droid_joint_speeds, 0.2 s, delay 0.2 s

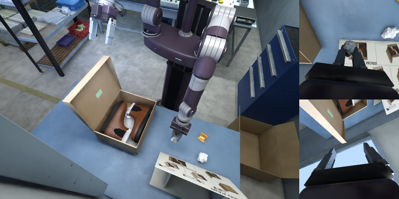R joints 1 2 -5 119 20 29 -16, 483 -161 1379, 59 15 -80, -5 99 15, 86. L joints 13 38 55 72 -37 0 30, 467 282 941, 25 6 -97, -11 99 3, 25. Torso joints 905. Base. Camera 832 322 1727, -50 -32 -80, -58 82 4

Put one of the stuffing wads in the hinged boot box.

[0.00, -0.01, 0.00, 0.01, -0.01, 0.00, 0.01, 0.08, -0.50, 0.41, -1.10, 0.74, 0.05, 0.03, 0.02, 0.75, 0.000, 0.000, 0.000, 0.00]
